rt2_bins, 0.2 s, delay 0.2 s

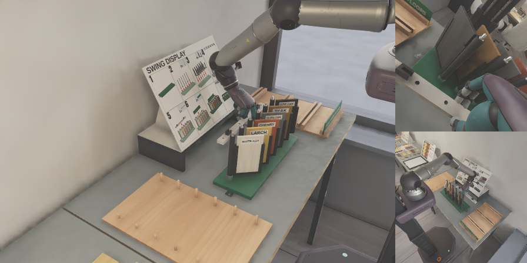R 545 27 85, 4 0 -100, -100 -1 -4, 21, tips 16 31 123, 23 67 125, 6 67 124, -11 42 56, -22 41 51. Base. Camera 31 1121 773, 47 -71 -53, -83 -56 1

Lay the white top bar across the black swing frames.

0 117 140 151 128 130 128 239 128 128 128 128 128 128 128 128 128 128 128 128 128 128 128 128 128 128
